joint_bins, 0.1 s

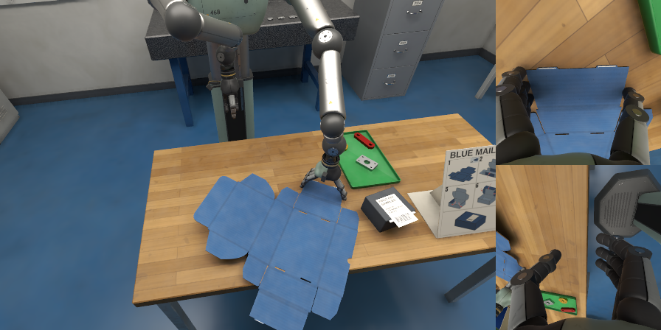R joints 92 -8 -124 135 -73 -30 52, 257 -37 164, 21 0 -98, -98 0 -21, 54, tips 0 -37 145, 23 35 146, 0 35 147, -23 35 146. L joints 70 13 -116 32 -56 13 -14, 638 255 12, 1 1 -100, 67 74 1, 126, tips 0 80 142, 23 -82 142, 0 -82 142, -23 -80 142. Torso joints 885. Base. Camera 1257 -117 869, -68 9 -72, 18 98 -4

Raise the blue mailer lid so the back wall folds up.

128 128 128 128 128 128 128 112 128 128 128 128 128 128 128 128 128 128 128 128 130 129 125 133 130 130 117 255 128 128 128 128 128 128 128 128 128 128 128 128 128 128 128 128
